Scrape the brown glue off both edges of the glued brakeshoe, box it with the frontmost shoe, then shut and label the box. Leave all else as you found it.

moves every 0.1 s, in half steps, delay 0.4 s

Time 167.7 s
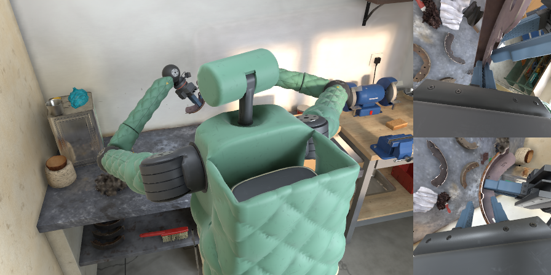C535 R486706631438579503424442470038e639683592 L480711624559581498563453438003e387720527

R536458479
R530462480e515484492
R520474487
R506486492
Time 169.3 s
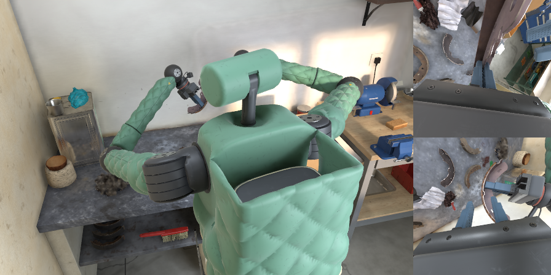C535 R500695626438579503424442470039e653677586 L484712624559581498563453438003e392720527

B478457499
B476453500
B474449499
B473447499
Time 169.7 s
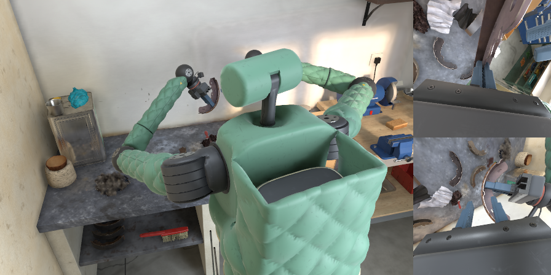C535 R514695625438579503424442470039e667677585 L498711622559581498563453438003e406720526

B472445499
B471444499
B471445499
B471443499
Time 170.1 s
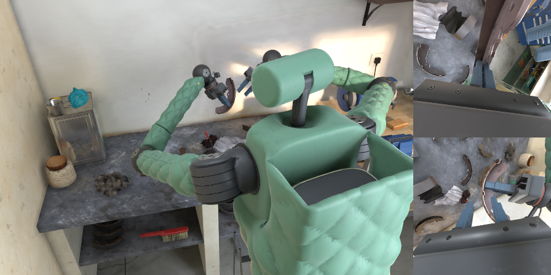C535 R532695623438579503424442470039e688677583 L516711621559581498563453438003e427720524

B471443499
B472445499
B472446499
B473448499
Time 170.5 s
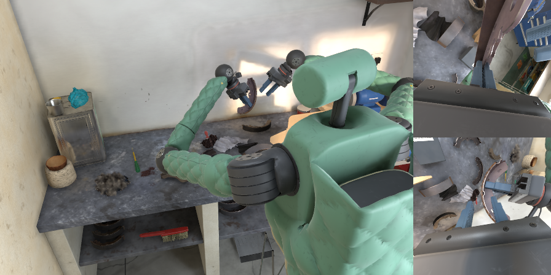C535 R562695620438578503424441471039e713677580 L546711618558581498562453438003e452720522

B475450499
B477454499
B478458500
B480461500
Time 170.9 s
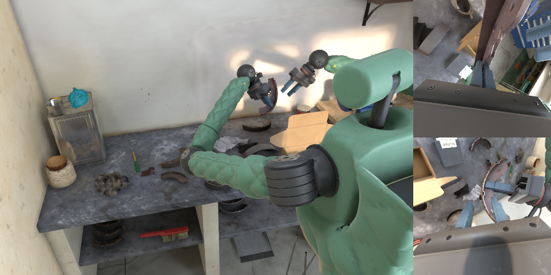C535 R588695618438578503424442471039e739677577 L572711616559581497562453438003e478720520

B482465500
B485470499
B487475499
B490481500
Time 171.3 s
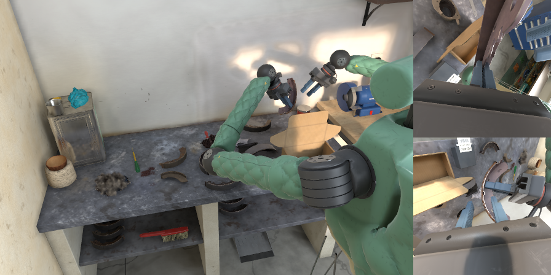C535 R610695616438578503424441471039e761677575 L594711614558581497562453437003e500720518

B493486500
B496492500
hold
hold
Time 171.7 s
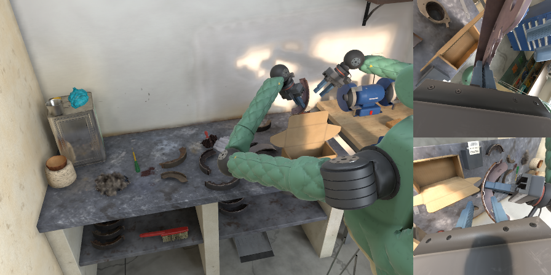C535 R625695614438578504424441471039e775677574 L609711612559581497562453437003e514720516

hold
hold
hold
hold
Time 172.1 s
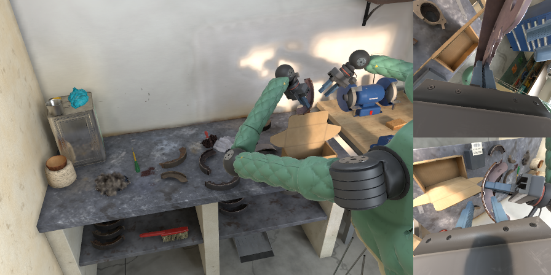C535 R629695614438578504424442471039e780677573 L613711612559581497562453437003e519720516

hold
hold
hold
R512512516497502495500 L470504495511500504500
